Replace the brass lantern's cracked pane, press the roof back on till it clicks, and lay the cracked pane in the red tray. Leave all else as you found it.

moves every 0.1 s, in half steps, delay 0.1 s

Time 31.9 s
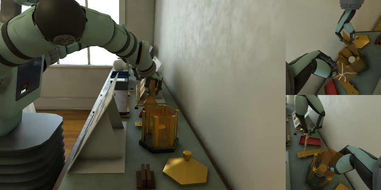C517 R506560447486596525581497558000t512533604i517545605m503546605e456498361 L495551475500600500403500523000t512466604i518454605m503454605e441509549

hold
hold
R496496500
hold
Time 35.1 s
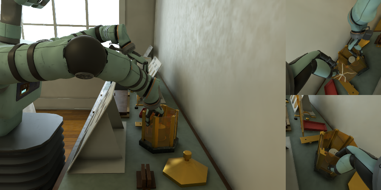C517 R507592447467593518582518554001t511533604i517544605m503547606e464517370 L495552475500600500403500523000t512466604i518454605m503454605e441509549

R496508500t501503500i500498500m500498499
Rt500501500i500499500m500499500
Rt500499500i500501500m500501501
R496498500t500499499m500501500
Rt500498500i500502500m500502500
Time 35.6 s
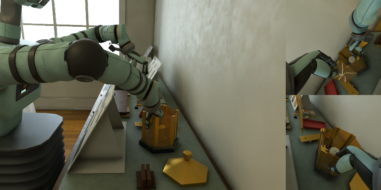C517 R507595447467593518582518554001t511532604i517545606m503547605e465519370 L495552475500600500403500523000t512466604i518454605m503454605e441509549

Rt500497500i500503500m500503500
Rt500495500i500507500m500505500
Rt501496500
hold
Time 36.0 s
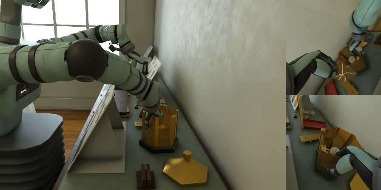C517 R506595447467593518582518554006t511530604i517547605m503550606e465519370 L495552475500600500403500523000t512466604i518454605m503454605e441509549

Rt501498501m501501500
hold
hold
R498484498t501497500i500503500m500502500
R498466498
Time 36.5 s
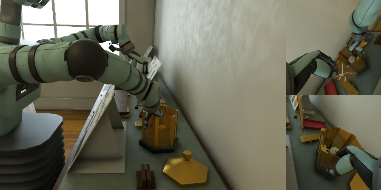C517 R506595447467593518582518554015t512526605i517553605m504553606e465519370 L495552475500600500403500523000t512466604i518454605m503454605e441509549

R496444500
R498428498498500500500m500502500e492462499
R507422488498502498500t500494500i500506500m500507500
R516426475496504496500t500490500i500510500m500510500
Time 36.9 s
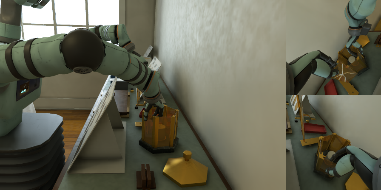C517 R507584447468593517582518554020t513523605i517556605m504555606e463512369 L495552475500600500403500523000t512466604i518454605m503454605e441509549

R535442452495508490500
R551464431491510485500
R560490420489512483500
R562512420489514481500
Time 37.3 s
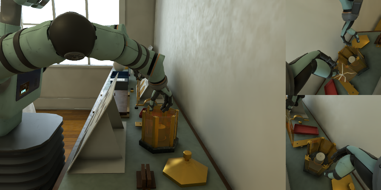C517 R515572437475596515586515549039t513514605i518565606m503565606e460506364 L495552475500600500403500523000t512466604i518454605m503454605e441509549

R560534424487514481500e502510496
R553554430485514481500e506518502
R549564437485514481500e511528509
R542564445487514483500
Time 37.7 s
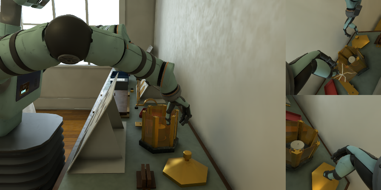C517 R529580420490599508592506538040t513513605i518566605m503565606e460508361 L495552475500600500403500523000t512466604i518454605m503454605e441509549

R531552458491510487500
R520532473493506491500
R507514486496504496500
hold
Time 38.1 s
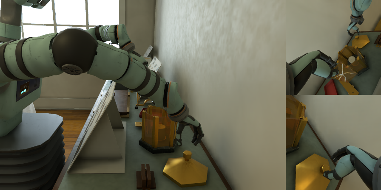C517 R537591410499600501595501531040t513513605i518566605m503565606e462514363 L495552475500600500403500523000t512466604i518454605m503454605e441509549

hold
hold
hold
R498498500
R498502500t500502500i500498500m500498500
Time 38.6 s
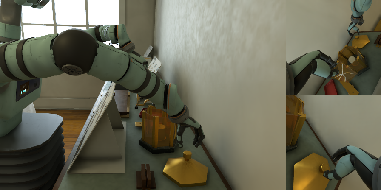C517 R537592409500600500595500530040t513513605i518566605m503565606e462514363 L495552475500600500403500523000t512466604i518454605m503454605e441509549

R496510500t500506499i500497499m500498499
R496520500t500503500i500498500m500497500
R498532500t500502500i500498500m500499500
R498536500t500506500i500496500m500497500
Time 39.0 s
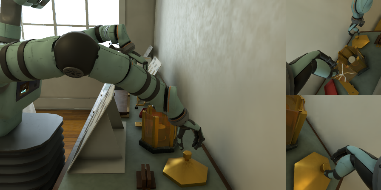C517 R537594409500600500595500530035t513516604i517563605m504564605e463515363 L495552475500600500403500523000t512466604i518454605m503454605e441509549

R498534498t499500500i500499500m500499500
R496528500t500504499i500497499m500497499
R496518500t501508498i500494499m500496499
R496508500t501513497i500492498m500495499
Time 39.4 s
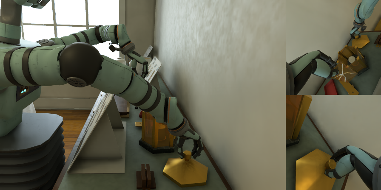C517 R538603409500600500595500530030t513519604i517561605m504561605e464521365 L495552475500600500403500523000t512466604i518454605m503454605e441509549

Ri500494499
Rt501510498i500494499m500496499
hold
Ri500492499
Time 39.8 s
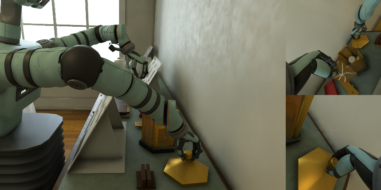C517 R538604409500600500595500530019t513525603i518557604m504557604e464522365 L495552475500600500403500523000t512466604i518454605m503454605e441509549

Rt501509498m500498500
Ri499492498m500497500
Rt501510498i499492498
Ri499491498
Rt501511497m500497499
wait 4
R496494500i500490497
hold
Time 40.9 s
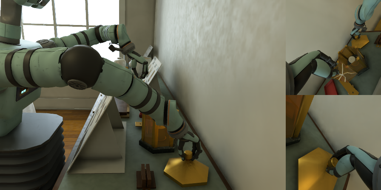C517 R538604409500600500595500530017t513526604i517556605m503554604e464522365 L495552475500600500403500523000t512466604i518454605m503454605e441509549

hold
R496488500 L495496512500504500500
R494476502 L494496526500510500500
R494454506e496474502 L495496546500516500500
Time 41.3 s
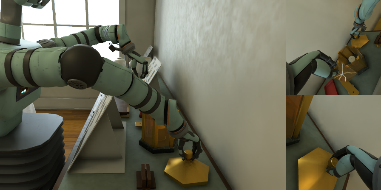C517 R538604409500600500595500530017t513525604i518555605m503554604e464521365 L495552476500600500403500524000t512466604i518454605m503454605e440509550

R493430508 L496496562500522500500
R491410511 L493496570500524500500
R491398513 L493496566500522500500t500496499i499504499
R489392515 L494496550500516500500
